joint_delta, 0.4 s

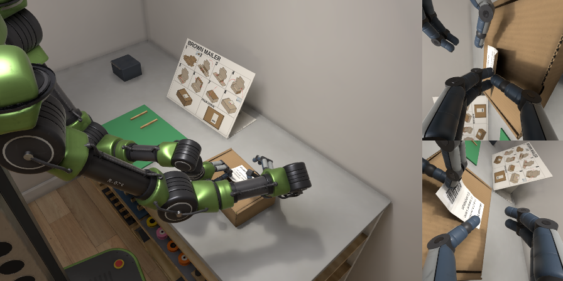R joints 11 36 55 32 -112 -61, 661 -148 944, 18 90 -40, 63 21 74, 40, tips 0 -29 145, 12 28 147, -12 28 146. L joints -46 18 87 -14 -94 52, 573 -110 924, 83 12 -54, -53 -7 -84, 0, tips 0 5 143, 12 -6 146, -12 -6 146. Torso joints 661. Base. Camera 153 -814 1839, 34 65 -68, 89 -46 0

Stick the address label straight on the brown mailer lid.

R477450550499502527501t500500499i500500500m500500500 L532534469604425478500t500502500i500498500m500499500 B500500500
